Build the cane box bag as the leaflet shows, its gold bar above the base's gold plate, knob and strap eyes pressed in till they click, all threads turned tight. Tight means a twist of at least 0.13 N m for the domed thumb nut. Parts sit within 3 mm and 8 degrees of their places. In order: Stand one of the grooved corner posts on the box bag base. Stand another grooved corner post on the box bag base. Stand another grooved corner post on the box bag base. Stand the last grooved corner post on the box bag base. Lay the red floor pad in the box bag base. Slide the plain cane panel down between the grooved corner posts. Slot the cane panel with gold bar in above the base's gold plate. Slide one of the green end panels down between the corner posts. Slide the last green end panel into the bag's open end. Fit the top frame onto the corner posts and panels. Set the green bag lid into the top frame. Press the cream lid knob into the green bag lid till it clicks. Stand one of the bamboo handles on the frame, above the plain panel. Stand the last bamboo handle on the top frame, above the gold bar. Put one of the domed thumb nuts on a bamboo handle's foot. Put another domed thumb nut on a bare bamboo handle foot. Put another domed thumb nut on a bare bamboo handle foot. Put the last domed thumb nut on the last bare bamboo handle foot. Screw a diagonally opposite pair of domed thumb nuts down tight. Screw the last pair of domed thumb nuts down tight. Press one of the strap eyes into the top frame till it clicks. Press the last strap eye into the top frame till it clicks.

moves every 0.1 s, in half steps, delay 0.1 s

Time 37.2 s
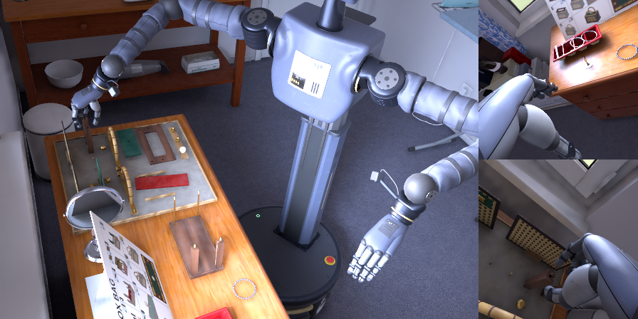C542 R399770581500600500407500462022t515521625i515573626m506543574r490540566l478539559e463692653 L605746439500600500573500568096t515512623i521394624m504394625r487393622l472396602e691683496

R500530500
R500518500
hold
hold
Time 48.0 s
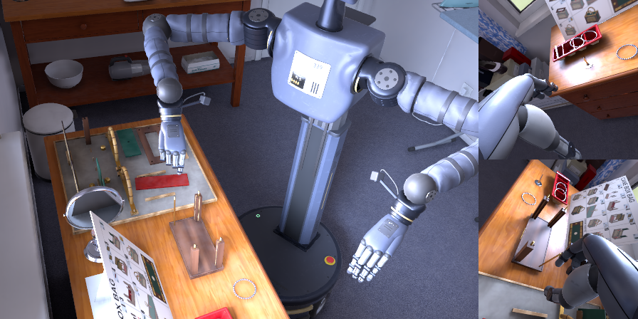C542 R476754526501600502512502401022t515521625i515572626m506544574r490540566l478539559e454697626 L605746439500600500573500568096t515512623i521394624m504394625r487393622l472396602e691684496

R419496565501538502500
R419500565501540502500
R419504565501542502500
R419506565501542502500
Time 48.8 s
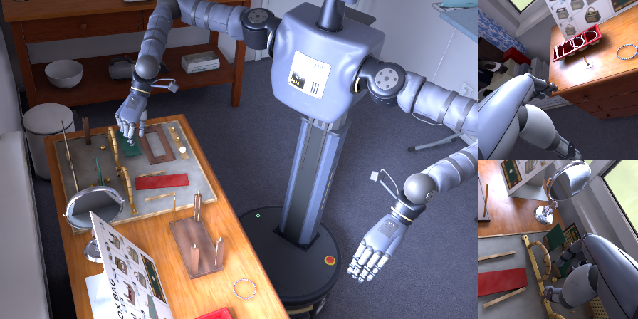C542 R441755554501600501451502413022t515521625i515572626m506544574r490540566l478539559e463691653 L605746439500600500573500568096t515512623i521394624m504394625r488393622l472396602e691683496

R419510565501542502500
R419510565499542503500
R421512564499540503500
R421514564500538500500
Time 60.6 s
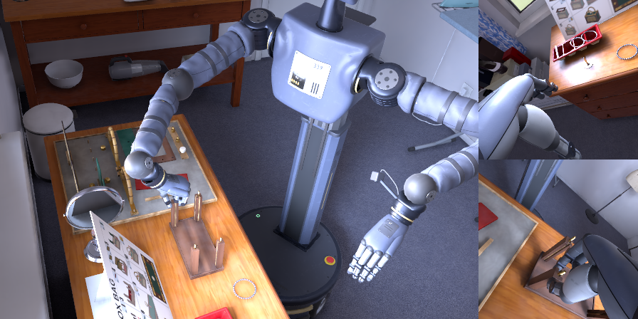C542 R480774501499600501593501538006t515531625i516560626m507545563r490543557l478542551e476710562 L605746439500600500573500568096t515512623i521394624m504394625r487393622l472396602e691684496

Rt500498500i499502500
Rt500497500i499503500
Rt500496500i499504500
Rt500491500i500511500m500500502r500500503l500499501
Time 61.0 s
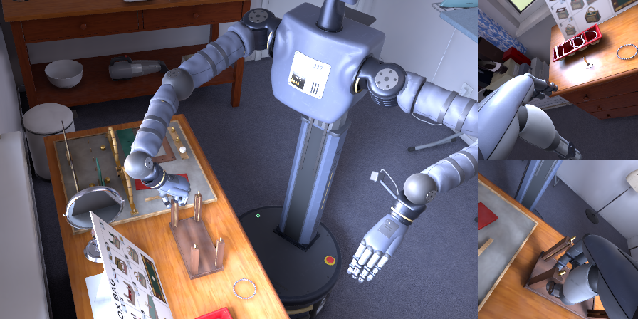C542 R480774501499600501593501538011t515528624i515564626m507545563r490543557l478542551e476710562 L605746439500600500573500568096t515512623i521394624m504394625r487393622l472396602e691684496

Rt500493500i500509500m500499507r500498506l501498505
Rm500499505r500499503l500499504
Rm500500506r500497504l500499503
Rm500500505r500498504l500500502
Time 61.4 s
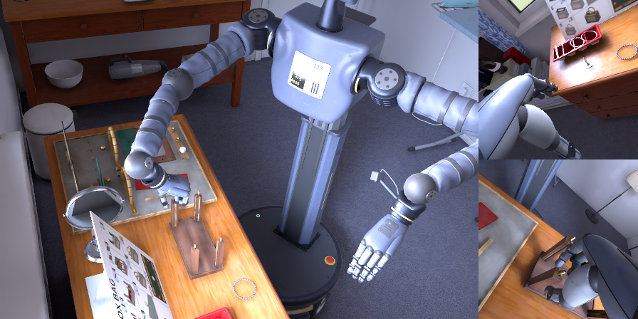C542 R480774501499600501593501538022t515521624i515573626m507543570r490541562l478540555e476710562 L605746439500600500573500568096t515512623i521394624m504394625r487393622l472396602e691684496

hold
R500496500i500499499l501500502
R500474500m500500501r500501501
R500448500l500500502
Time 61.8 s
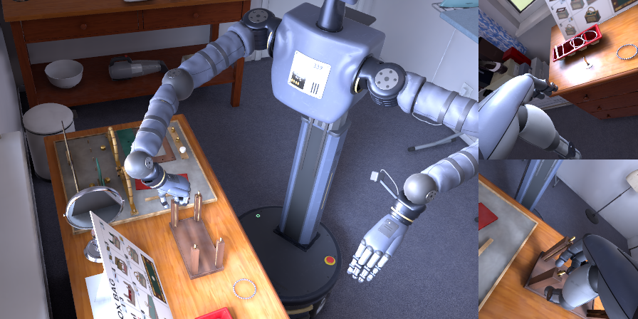C542 R480771501499600501593501538022t515521624i515572625m507543574r490540565l479539558e476709562 L605746439500600500573500568096t515512623i521394624m504394625r487393622l472396602e691684496

R500432500l500500502
R499432503
R501456502
R501486502
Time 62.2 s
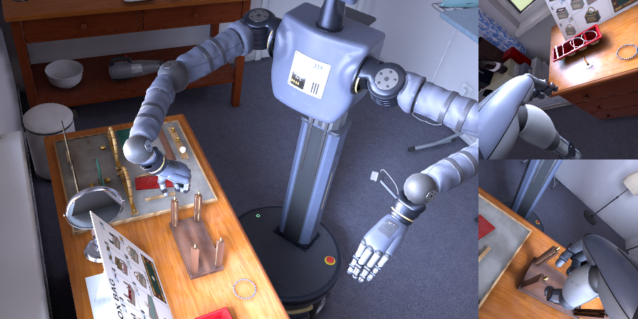C542 R480759502499600500593501538022t515521624i515572625m507543574r490540566l478539560e472704564 L605746439500600500573500568096t515512623i521394624m504394625r487393622l472396602e691684496

hold
hold
hold
R500500500t500497501i500505502m499500505
Rt500487502i502513502m498505523
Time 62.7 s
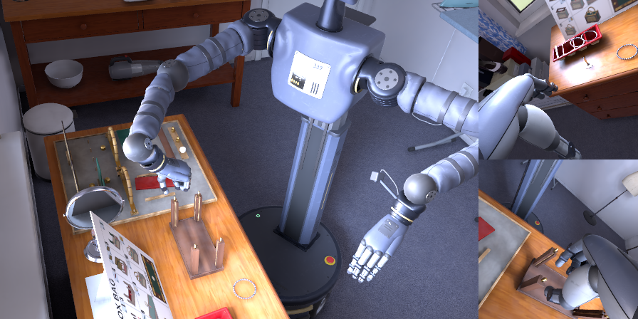C542 R480759501499600501593501538022t515521624i515572625m507543574r490540566l478539560e472704564 L605746439500600500573500568096t515512623i521394624m504394625r487393622l472396602e691684496

Rt500476500i506526500m497528543
Rt500473498i505523499m501552543
Rt500480497i503517497m502551525
Ri504508498m501535506
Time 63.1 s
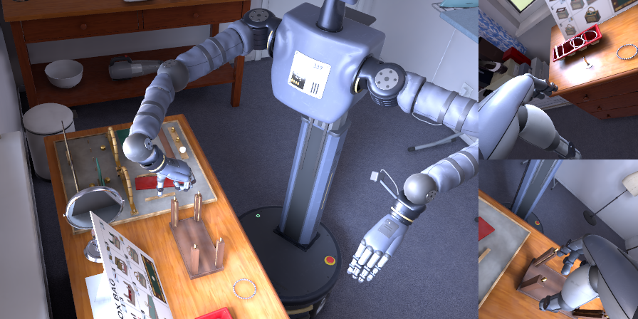C542 R480759501499600501593501538082t515494625i520600626m505582624r490540566l478539560e472704564 L605746439500600500573500568096t515512623i521394624m504394625r487393622l472396602e691684496

Ri503504499m501516500
hold
R500500504500502500500t500503501i500493501m500496500
R495500524500512500500t500511501i500488501m500489499
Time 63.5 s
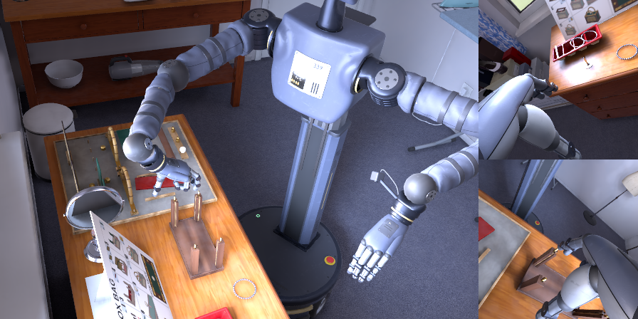C542 R480759501499600501593501537096t515488623i524605624m507606626r490540566l478539560e472704564 L605746439500600500573500568096t515512623i521394624m504394625r487393622l472396602e691684496

R491502545500524500500i500487500m500489499
R488514559499538498500t500512500i500491500m500489500e447514594
R488526564499552498500t500504500m500494500
R489532561500558500500t500505500m500496500
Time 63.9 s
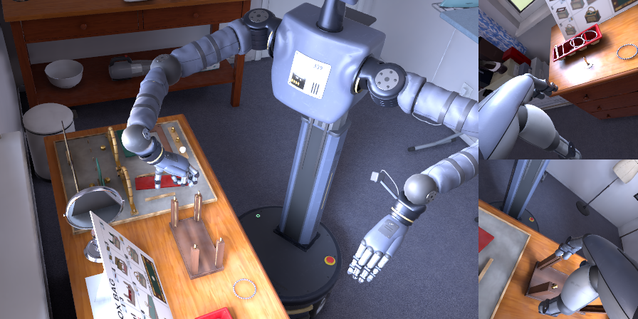C542 R478761511499600501599501516074t515502624i523590625m506591625r490540566l478539560e462707583 L605746439500600500573500568096t515512623i521394624m504394625r487393622l472396602e691684496

R490530554500558500500t500505500i500497500l501500499
R491530550499558498500t500502500i500499500l501500500
R492530547499560498500t500503500i500498500m500497500
R492530547500560500500t500499500i500501500m500499500e490498598
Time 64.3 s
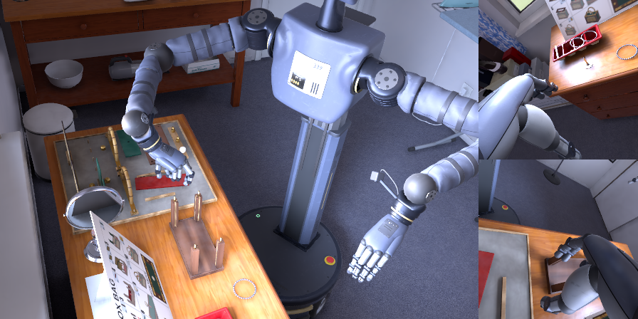C542 R476768523500600501596501471068t515506624i523587626m506589625r490540566l479539559e457711606 L605746439500600500573500568096t515512623i521394624m504394625r487393622l472396602e691684496

R492530547498558501500e494492594
R492532547498558501500t500499500e501492593
R492532547499558498500e505488587
R492534547499558498500
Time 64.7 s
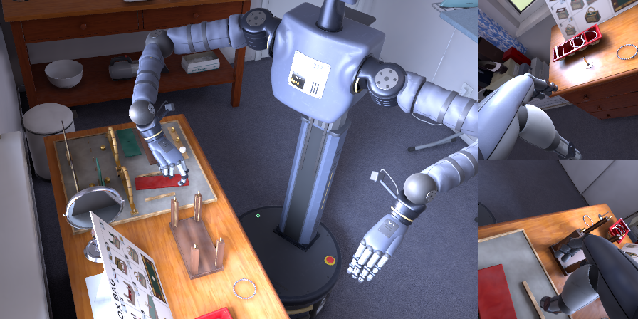C542 R474774533499600501574501433068t515505624i523588626m506588625r490540566l479539560e457709626 L605746439500600500573500568096t515512623i521394624m504394625r487393622l472396602e691683496

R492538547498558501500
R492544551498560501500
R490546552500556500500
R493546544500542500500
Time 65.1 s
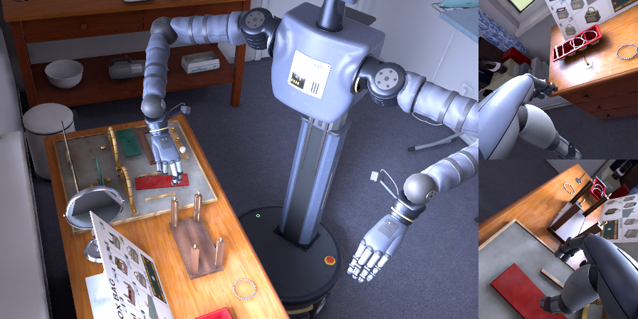C542 R472783544500600500537500407068t515505624i523588626m506588625r490540566l479539560e460706640 L605746439500600500573500568096t515512623i521394624m504394625r487393622l472396602e691683496

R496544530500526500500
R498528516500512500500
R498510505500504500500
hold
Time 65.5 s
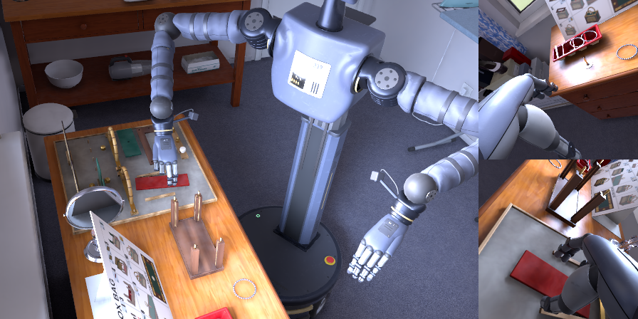C542 R472790550500600500521500402068t515505624i523588626m506588625r490540566l479539560e461706643 L605746439500600500573500568096t515512623i521394624m504394625r487393622l472396602e691683496

hold
R516494491500498500500
R529490481
R532498478500496500500
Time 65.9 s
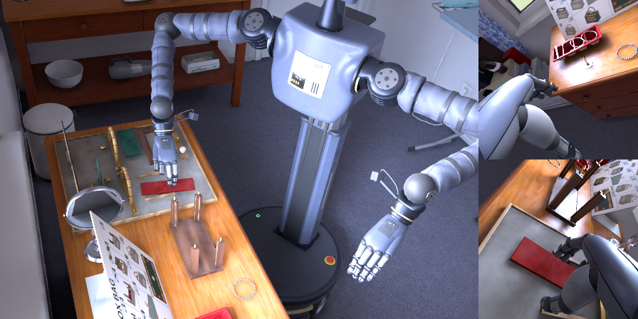C542 R474790548500600500522500402068t515505624i523588626m506588625r490540566l479539560e461707642 L605746439500600500573500568096t515512623i521394624m504394625r487393622l472396602e691683496

R528506479
R517506488
hold
hold
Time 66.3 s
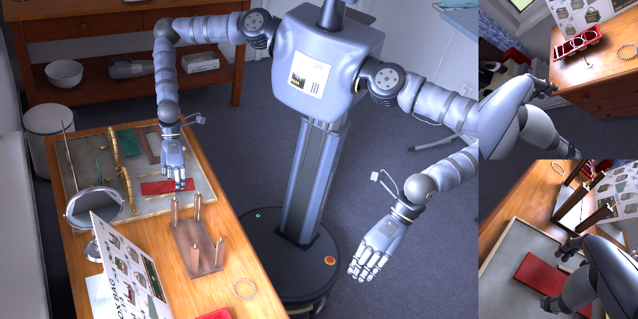C542 R478790545500600500523500403068t515505624i523588626m506588625r490540566l479539560e460710640 L605746439500600500573500568096t515512623i521394624m504394625r487393622l472396602e691683496

R501514502
R503530501
R502532499
R500526500
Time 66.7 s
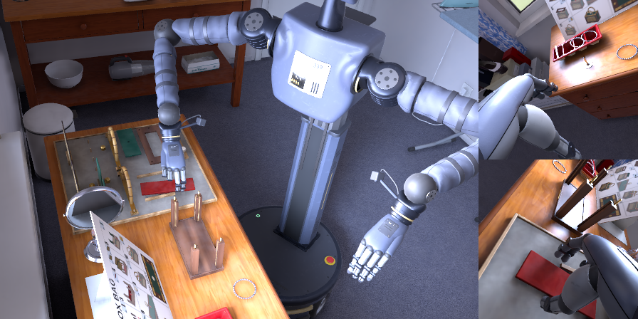C542 R479794545500600500523500403068t515505624i523588626m506588625r490540566l479539560e461712638 L605746439500600500573500568096t515512623i521394624m504394625r487393622l472396602e691683496

R500514500
R498504501
Rm500501501
hold
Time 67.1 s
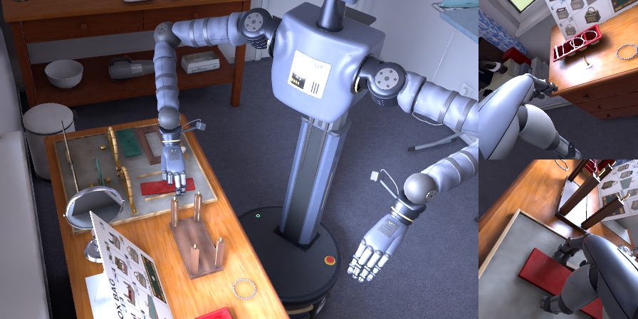C542 R479796545500600500523500403068t515505624i523588625m507588625r490540566l479539560e461713638 L605746439500600500573500568096t515512623i521394624m504394625r487393622l472396602e691683496

Rt500504500i500496500m500496501
R498502501t500505500m500495500
Ri500496500
R499500503t500504500i500495500m500495500
Rt500504500m499495500
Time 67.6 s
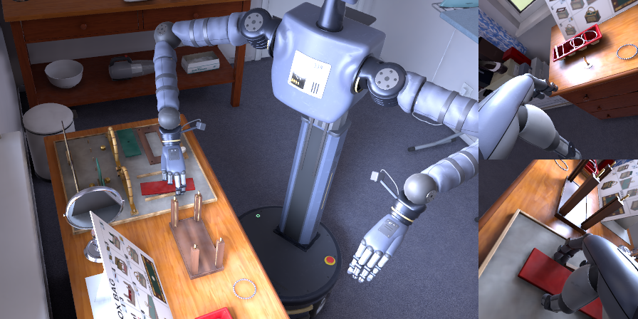C542 R479796545500600500523500403060t515509624i523584625m507584625r490540566l479539560e461712638 L605746439500600500573500568096t515512623i521394624m504394625r487393622l472396602e691683496

Rt500504500i500495500m500495500
Rt500504500i500495500m500495500
Rt500504500i500495500m500495500
Rt500501500i500499500m499500500
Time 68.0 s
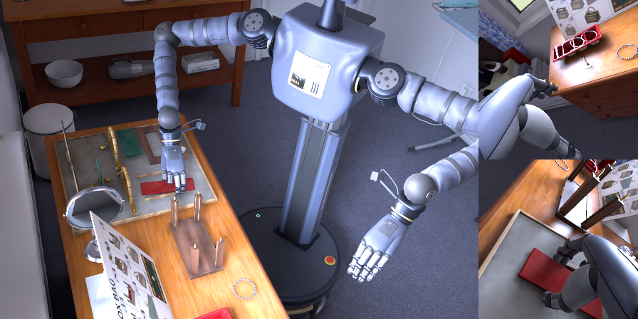C542 R479796545500600500523500403051t515512625i523578626m507579625r490540566l479539560e461712638 L605746439500600500573500568096t515512623i521394624m504394625r488393622l472396602e691683496

Rt501506500i500499500m500499500r500500499l500500499
Rt501511499i500497499m500497499r500500497l500500497
Rt501512499i500495499m500495499
Rr500500497l501500497
R500498500t500512499i499493500m500493499r500500497
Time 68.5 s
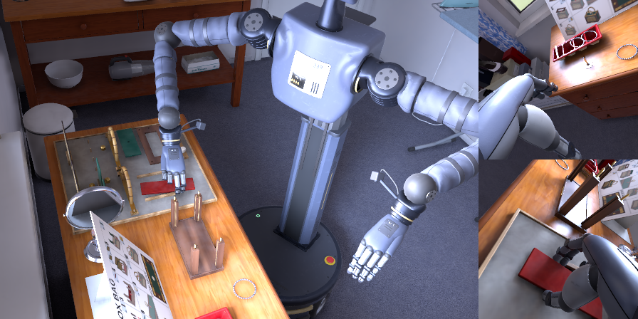C542 R479796545500600500523500403049t515515625i524578625m506579625r490540563l479539556e461712638 L605746439500600500573500568096t515512623i521394624m504394625r487393622l472396602e691683496

R499482498l501501498
R501458497500502500500r500500497l500500498
R501432493501510497500
R503416486503520492500t501512498i500494499r500501497l500500498
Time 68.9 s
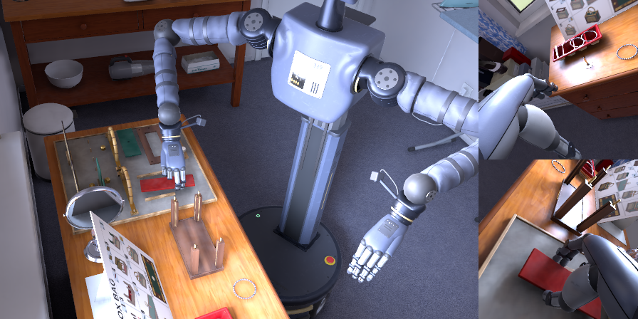C542 R479788544501600500520500402048t515514625i523577626m507578625r490540559l479540554e460709640 L605746439500600500573500568096t515512623i521394624m504394625r487393622l472396602e691683496

R506408473506532489500
R512410458510542487500e488490472
R516420441512548486500r500501498l500501499e485504445
R517430428513552486500e485514419
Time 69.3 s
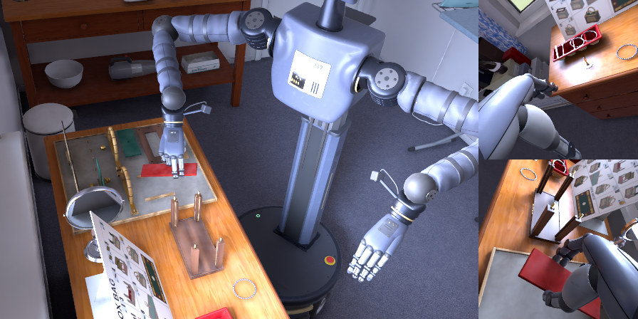C542 R481769536511599505491506401048t515514624i524577625m507578625r490541557l478540552e458707635 L605746439500600500573500568096t515512623i521394624m504394625r487393622l472396602e691684496

R522446419515554485500
R524458414518556486500r499502499l500501499
R525468411520554487500
R526474408520554487500
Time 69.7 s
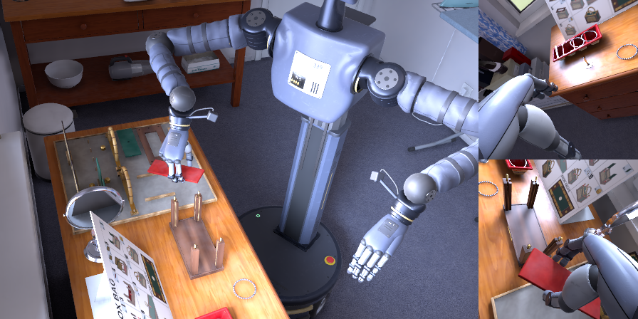C542 R486759518525596510453521414048t515514624i524577625m507578625r490543556l478542551e457712610 L605746439500600500573500568096t515512623i521394624m504394625r487393622l472396602e691684496

R527484406523552488500
R526490404526550489500
R527494401525548492500e550486361
R527498401525544493500
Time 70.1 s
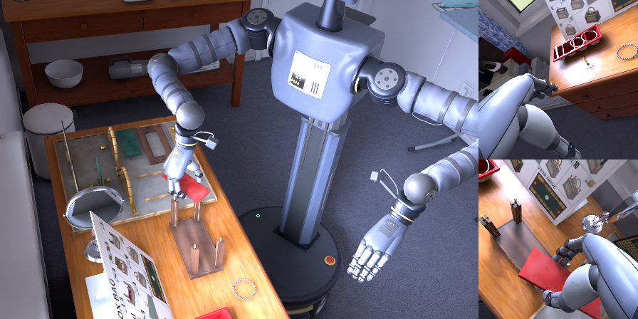C542 R493756497539591515428540443048t515514624i524577625m507578625r489543556l478542551e465712580 L605746439500600500573500568096t515512623i521394624m504394625r487393622l472396602e691683496

R527500406522538495500
R527504415517530495500
R520508435510518498500
R512512458
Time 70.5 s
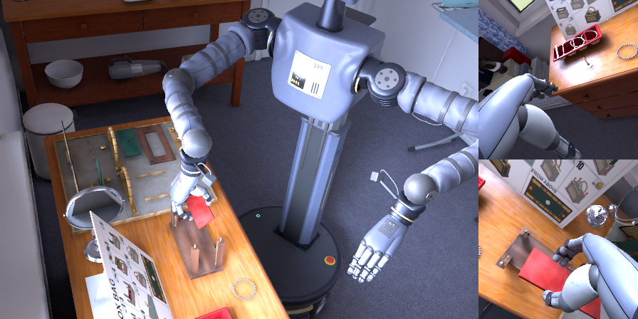C542 R499757478546587519420550467048t515514624i524577625m507578625r489543556l478542551e480709557 L605746439500600500573500568096t515512623i521394624m504394625r487393622l472396602e691683496

R505508481
R500504496500500500500
hold
R498500501
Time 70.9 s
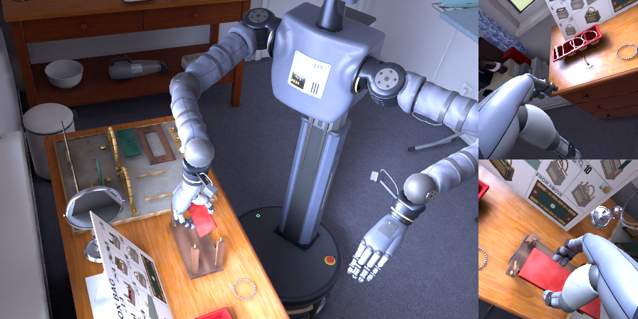C542 R499758476546587519420550468048t515514624i524577625m507578625r489543556l478542551e482708555 L605746439500600500573500568096t515512623i521394624m504394625r487393622l472396602e691683496

R500500500498500501500
hold
R498510501501500502500
R496528500504498505500
